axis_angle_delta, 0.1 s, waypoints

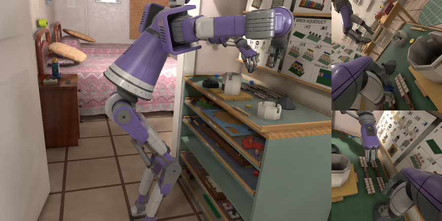R 530 -189 1024, 0 0 -100, 71 71 0, 26, tips 14 26 125, 24 67 125, 6 67 125, -10 40 66. L 566 24 954, 34 -7 -94, -1 100 -8, 11, tips 15 -33 124, 23 -59 125, 6 -59 125, -11 -43 55. Base. Camera -337 -1264 1235, 29 89 -35, 96 -29 5

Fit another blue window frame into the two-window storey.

right position: 0.0 0.0 0.0; gripper: 2.6; thumb: 0.0 0.0 0.0; index: 0.0 -0.1 0.0; middle: 0.0 0.0 0.0; ring: 0.0 0.0 -0.1
left position: -2.5 -1.5 1.3; rotation: 0.03 0.20 -0.98 8.1; gripper: 0.0; thumb: 0.1 -1.2 -0.4; index: -0.1 0.5 -0.2; middle: 0.0 0.5 -0.2; ring: 0.0 0.0 0.0
base: 0.0 0.0 0.0
